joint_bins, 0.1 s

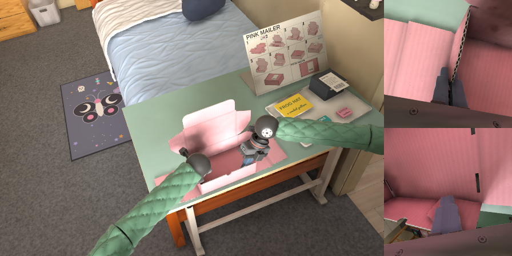R joints 60 35 -71 99 83 -73 55, 760 -26 41, -6 44 -90, 2 -90 -44, 0. L joints 67 43 -85 104 49 -73 67, 820 169 19, 41 0 -91, 1 -100 0, 2. Torso joints 754. Base. Camera 123 327 1129, 64 -17 -75, -36 -93 -10

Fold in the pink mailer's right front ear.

128 128 128 126 129 128 126 0 128 128 128 128 128 128 128 0 128 128 128 128
